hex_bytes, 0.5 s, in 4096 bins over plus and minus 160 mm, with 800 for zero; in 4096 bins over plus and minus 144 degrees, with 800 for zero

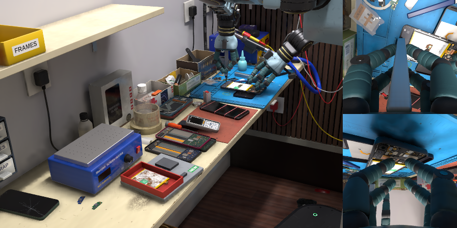R 277 601 1544, -71 70 6, -8 0 -100, 14, tips 19 -15 131, 19 15 131, -19 15 131, -19 -14 131. L 175 563 1608, -4 100 1, 97 4 -25, 7, tips 19 13 131, 19 -10 131, -19 -5 130, -19 5 130. Base. Camera 645, -2 42 91, 100 5 0

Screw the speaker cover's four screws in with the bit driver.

800800800800800800DB880080080080080080080080080080080080086F8CE8027FD7E4486FFF800800800800800800800800800800800800800800800
